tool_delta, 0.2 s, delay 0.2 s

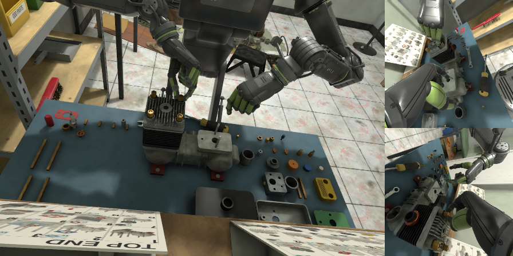R 47 441 500, -6 77 -64, 100 1 -9, 0, tips 14 39 123, 16 60 124, 7 45 62, -10 43 55, -22 42 51. L 232 480 518, 0 100 1, 95 0 30, 39, tips 15 -10 124, 15 -84 125, 7 -43 74, -10 -40 66, -21 -39 60. Base. Camera 662, 13 74 66, 98 -18 0

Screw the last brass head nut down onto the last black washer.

R500502499500500499503t500498500i500505500m500500500r500499500l500500500 L500501500500500500500t500501501i500500500m500500499r500500499l500500500 B500500500
